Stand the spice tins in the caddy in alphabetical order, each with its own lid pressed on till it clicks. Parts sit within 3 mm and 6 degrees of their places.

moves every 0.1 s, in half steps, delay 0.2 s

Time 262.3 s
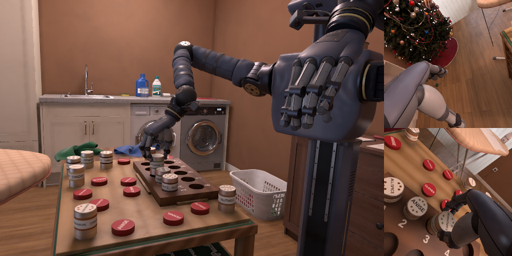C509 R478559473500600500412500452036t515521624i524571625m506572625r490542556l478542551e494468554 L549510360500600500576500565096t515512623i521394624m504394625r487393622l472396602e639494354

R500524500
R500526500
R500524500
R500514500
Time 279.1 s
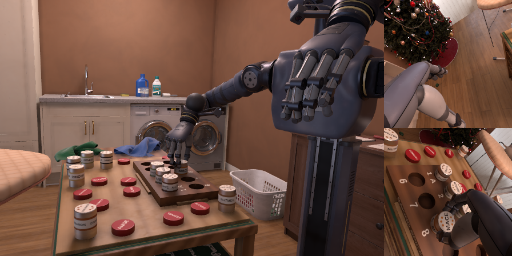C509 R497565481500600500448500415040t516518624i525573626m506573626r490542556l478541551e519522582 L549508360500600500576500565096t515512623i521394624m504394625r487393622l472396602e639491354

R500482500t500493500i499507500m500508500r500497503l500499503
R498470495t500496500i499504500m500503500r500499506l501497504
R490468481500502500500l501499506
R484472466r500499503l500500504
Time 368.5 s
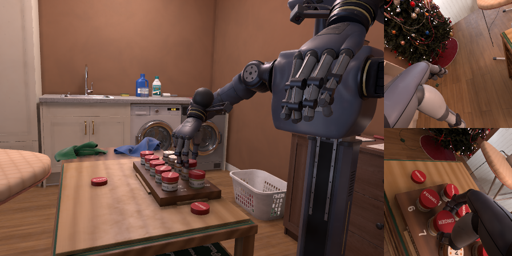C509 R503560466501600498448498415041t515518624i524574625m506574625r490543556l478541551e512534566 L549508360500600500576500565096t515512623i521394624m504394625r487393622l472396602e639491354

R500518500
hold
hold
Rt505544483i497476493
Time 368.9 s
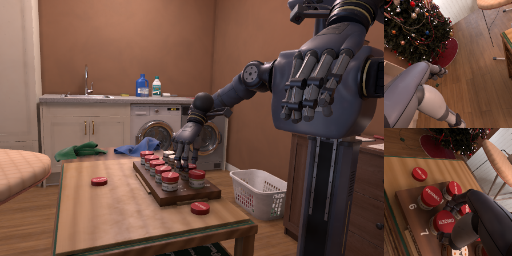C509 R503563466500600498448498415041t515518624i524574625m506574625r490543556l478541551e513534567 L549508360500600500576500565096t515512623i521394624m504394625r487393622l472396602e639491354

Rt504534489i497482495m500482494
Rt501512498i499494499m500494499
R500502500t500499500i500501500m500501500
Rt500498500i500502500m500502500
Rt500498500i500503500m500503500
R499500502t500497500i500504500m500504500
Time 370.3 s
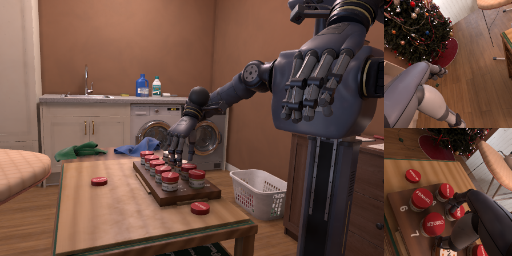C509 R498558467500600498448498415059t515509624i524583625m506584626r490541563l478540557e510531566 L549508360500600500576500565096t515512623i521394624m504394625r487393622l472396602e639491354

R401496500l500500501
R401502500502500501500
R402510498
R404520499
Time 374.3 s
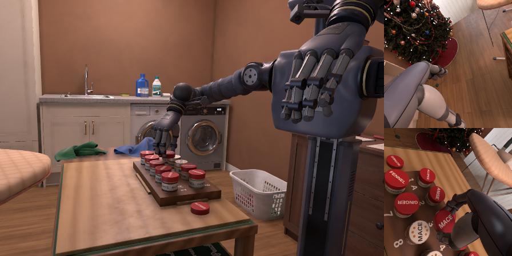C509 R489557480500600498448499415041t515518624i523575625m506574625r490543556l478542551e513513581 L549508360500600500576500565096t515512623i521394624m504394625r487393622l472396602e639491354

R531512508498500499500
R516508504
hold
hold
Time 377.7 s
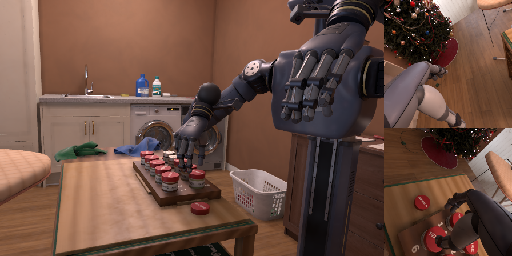C509 R508556438501600500448500415058t515510624i524583626m506584625r490540566l479539559e506546527 L549508360500600500576500565096t515512623i521394624m504394625r487393622l472396602e639491354

R513548456499500502500
R508550475
R502548490
R501540498
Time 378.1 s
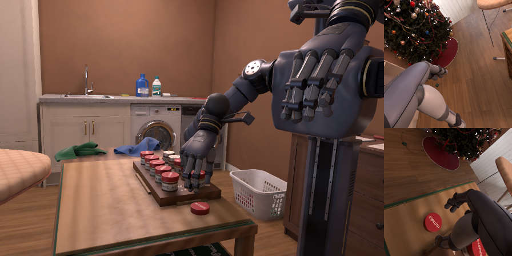C509 R512565426500600501448501415058t515510624i524583626m506584625r490540566l479539559e510550519 L549508360500600500576500565096t515512623i521394624m504394625r487393622l472396602e639491354

R500522500
R500508500
hold
hold
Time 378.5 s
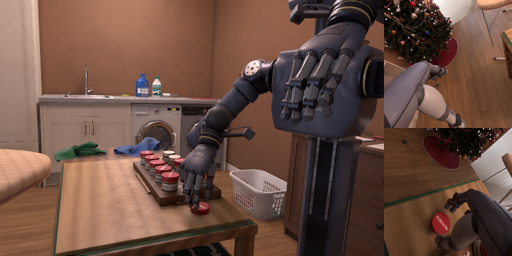C509 R512572425500600500448500415058t515510624i524583626m506584625r490540566l479539559e512552520 L549508360500600500576500565096t515512623i521394624m504394625r487393622l472396602e639491354

R499510502t500504500i500496500m500496500
R499520502t500505500i500495500m500495500
R500522500t500505500m500495500
R500518500t500504500i500495500m500495500
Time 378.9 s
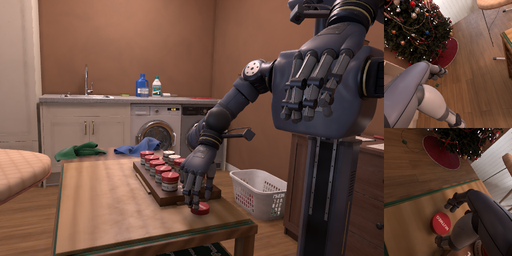C509 R512573425500600500448500415057t515511624i524583626m506583625r490540566l479539559e512552521 L549508360500600500576500565096t515512623i521394624m504394625r487393622l472396602e639491354

Rt500504500i500495500m500495500
Rt500504500i500494500m500495500
Rt500507499i500496499m500497499
R500496500t502525495i499489498m500490497r500500498l500501498
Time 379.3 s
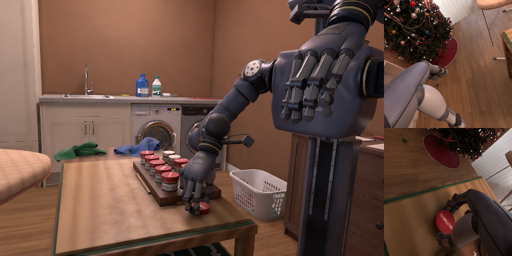C509 R512577425500600500448500415046t515515624i524576626m506576625r490540566l479539559e513553522 L549508360500600500576500565096t515512623i521394624m504394625r487393622l472396602e639491354

R500480500t504540487i498481495m499483494r500500497l501500497
R500460500t504544484i498478494m499479493l501500497
R499446508t504544483i497476493m499477492r500500497l501501497
R495438517r500500497l501500498
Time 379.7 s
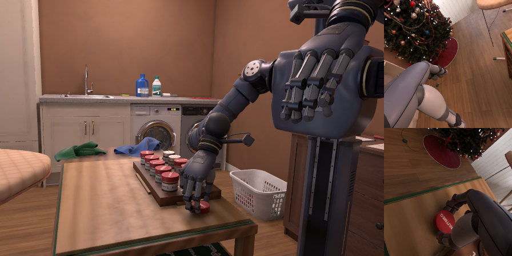C509 R512575425500600500448500415042t515518624i524575625m506575625r490540564l479539558e513553521 L549508360500600500576500565096t515512623i521394624m504394625r487393622l472396602e639491354

R488436536l500500498
R483440554r500500497l500500498
R478450573
R474460588499500497500r500501497l500501498e479468586
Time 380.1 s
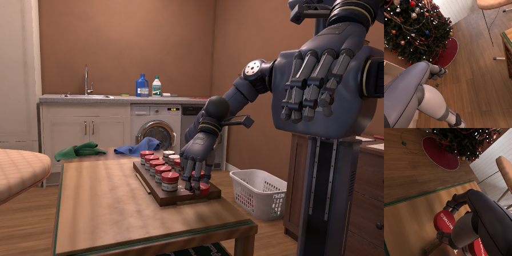C509 R510561430500600500448500415041t515519624i524575625m505575625r490540561l479539554e508548523 L549508360500600500576500565096t515512623i521394624m504394625r487393622l472396602e639491354

R472472599
R471484600
R469496600r499501499l500501499
R469502600
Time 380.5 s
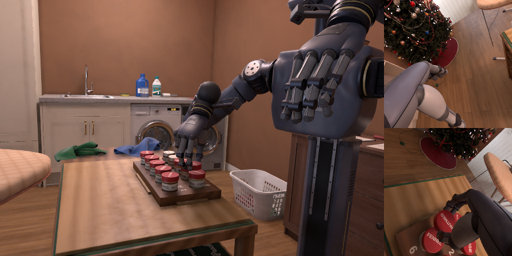C509 R505554447500600499447499415041t515519624i524575625m505575625r490541558l479540552e505543538 L549508360500600500576500565096t515512623i521394624m504394625r487393622l472396602e639491354

R471504596500500500500
R473506590498500499500r500501499
R477508575e525382605
R484506556e518392569
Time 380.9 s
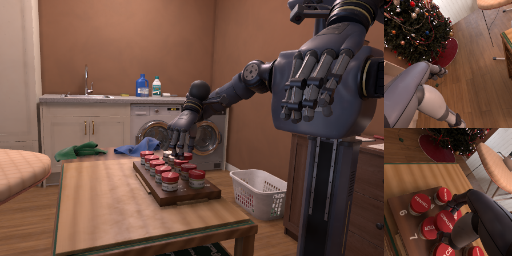C509 R499554468501600499448499415041t515519624i524575625m505575625r490542557l478541552e509530566 L549508360500600500576500565096t515512623i521394624m504394625r487393622l472396602e639491354

R488504542e521434545
R489506539e536490534
R487508544e555538530
R484510556500500500500e574560531
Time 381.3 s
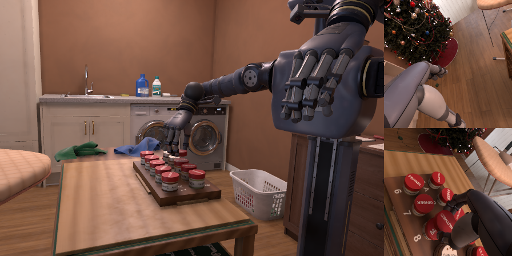C509 R495555482501600498448499415041t515519624i524575625m505575625r490542556l478541551e516510585 L549508360500600500576500565096t515512623i521394624m504394625r487393622l472396602e639491354

R481514564
R482516555
R487516538
R495510519
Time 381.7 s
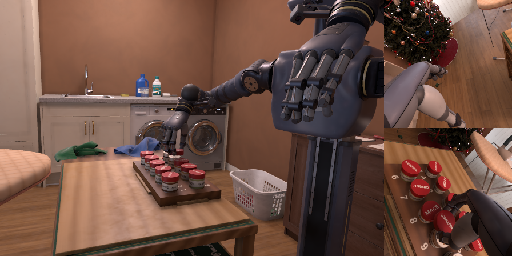C509 R492557492501600497448498415041t515519624i524575625m505575625r490542556l478541551e528519589 L549508360500600500576500565096t515512623i521394624m504394625r487393622l472396602e639491354

hold
hold
hold
hold
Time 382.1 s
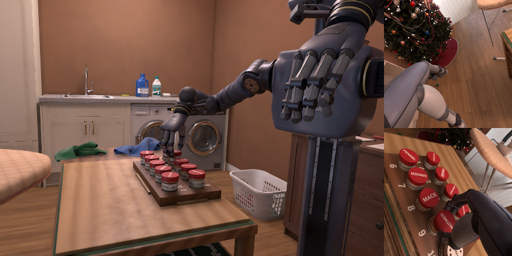C509 R490559497501600498448499415041t515519624i524575625m505575625r490542556l478541551e534522591 L549508360500600500576500565096t515512623i521394624m504394625r487393622l472396602e639491354

Rt503543483r500501499
R501500498
hold
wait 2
R502502501502500505500
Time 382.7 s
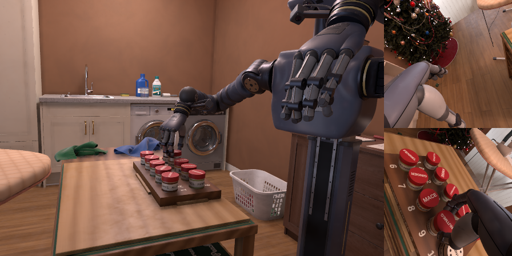C509 R490559497501600498448499415041t514519624i524575625m505575625r490543556l478541551e534522591 L549508360500600500576500565096t515512623i521394624m504394625r487393622l472396602e639491354

R503506499503500508500
R503516499504500506500
R500522500
R500518500
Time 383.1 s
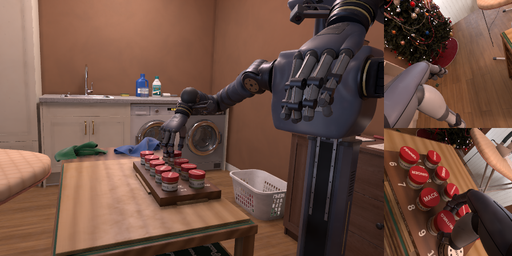C509 R491560497497600500448498415041t514519624i524575625m505575625r490543556l478541551e534522591 L549508360500600500576500565096t515512623i521394624m504394625r487393622l472396602e639491354

hold
hold
Rt503534490i498481496m501482495
R500502500t501512498i499494499m500494499
Rt500499500i500501500m500501500
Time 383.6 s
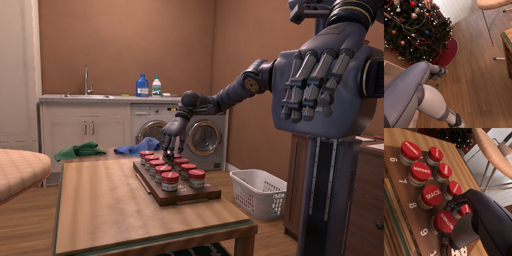C509 R491563497497600500448499415042t514518624i524575625m506576625r490543556l478541551e535523591 L549508360500600500576500565096t515512623i521394624m504394625r487393622l472396602e639491354

Rt500498500i500502500m499502500
Rt500498500i500503500m500503500
R501498503t500497500i500504500m500504500
R500484504t501491500i500509500m500508500r500498504l500499502
R499470508500502500500t501493500i500505500m501505500l500498505
R495468524500506500500t501497500m501502500r500498507l500499504
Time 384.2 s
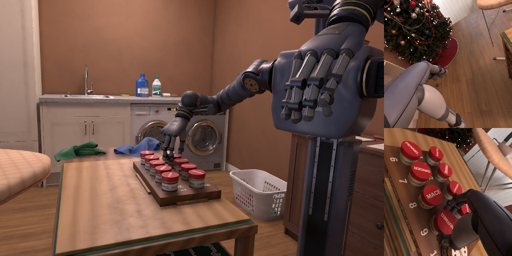C509 R491563497497600500448499415051t514514624i524580625m505580626r490543556l478541551e535523591 L549508360500600500576500565096t515512623i521394624m504394625r487393622l472396602e639491354

R491476544498510499500r500500504
R487486566499514497500r500500504l501500502
R481492581501518498500t500501500r500500502
R479500586501520498500r500500502l500500502
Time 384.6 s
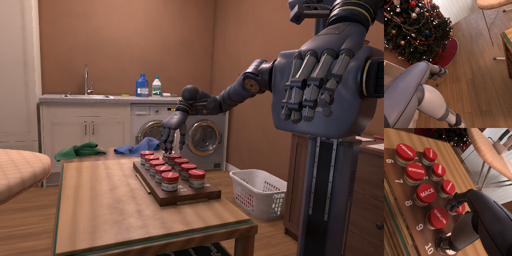C509 R489557504497600500443498418060t515509624i524584625m506584626r490541563l478540556e543526593 L549508360500600500576500565096t515512623i521394624m504394625r487393622l472396602e639491354

R481506585501520498500r500500502l500500502
R481514587501520498500e563524497
R481522585501518498500r500499501e559534487
R481532581501518498500l500499501e551530486
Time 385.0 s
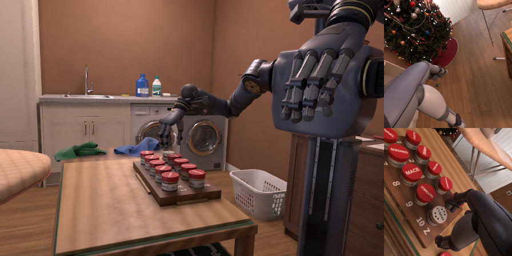C509 R486557520499600500433499425059t515510624i524584625m506584626r490541565l478540558e555529594 L549508360500600500576500565096t515512623i521394624m504394625r487393622l472396602e639491354

R482540572501516498500e542516493
R488544553500512500500
R494542532502508501500
R497538514502504501500
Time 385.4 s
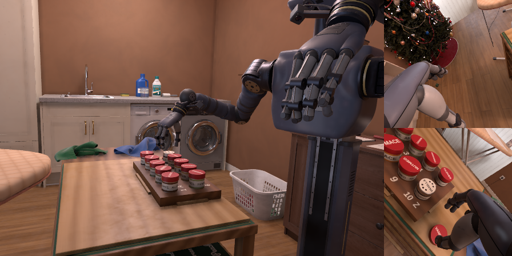C509 R482563537500600500424500435059t515510624i524584625m506584626r490540566l478539559e566534592 L549508360500600500576500565096t515512623i521394624m504394625r487393622l472396602e639491354

R499532504l501500500
R500518500
hold
hold
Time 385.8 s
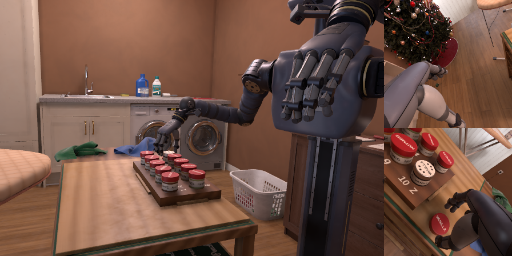C509 R481572541500600500422500438059t515510624i524584625m506584626r490540566l478539560e569536591 L549508360500600500576500565096t515512623i521394624m504394625r487393622l472396602e639491354

hold
R500510500t500505500i500495500m500495500
R500522500
R500524500t500505500i500495500m500495500
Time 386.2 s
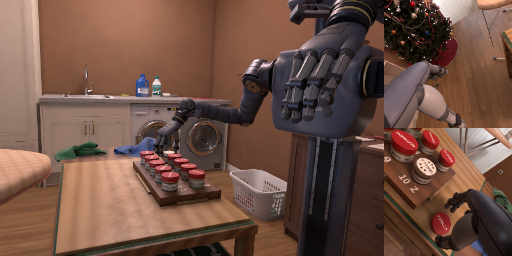C509 R481573542500600500422500438057t515511624i524583625m506583626r490540566l479539560e570537590 L549508360500600500576500565096t515512623i521394624m504394625r487393622l472396602e639491354

R500516500t500504500i500495500m500495500
R500508500t500504500i500495500m500495500
R500504500t500504500i500495500m500494500
Rt500508499m500496499
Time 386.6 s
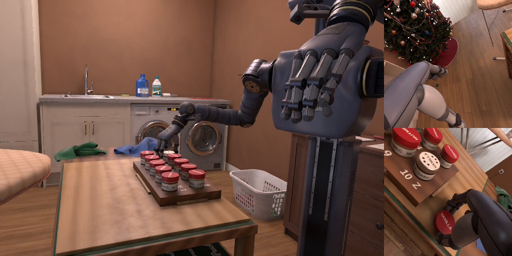C509 R481577542500600500422500438046t515515624i524576626m506576626r490540566l479539560e570538590 L549508360500600500576500565096t515512623i521394624m504394625r487393622l472396602e639491354

R500498500t502525495i499489498m500489497r500501498l500501498
R500480500t504541487i498482495m500482493r500500497l500500497
R501458498t504544484i498479494m500479492r500500497
R502446490500498500500t504545483i497476493m499477491r500500497l501500497
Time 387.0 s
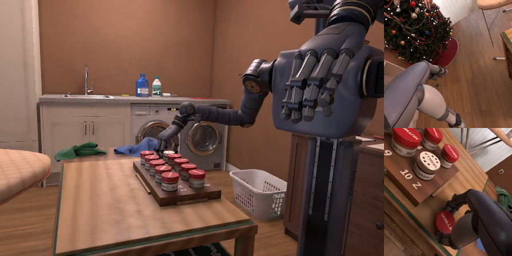C509 R481576542500600500422500438042t515517624i524575626m506575626r490540565l479539558e571538590 L549508360500600500576500565096t515512623i521394624m504394625r487393622l472396602e639491354

R503442477498494499500r500500497
R505442455498488499500r500500497l501501498
R507448434498484499500r500500497l500500498
R507458421498480499500
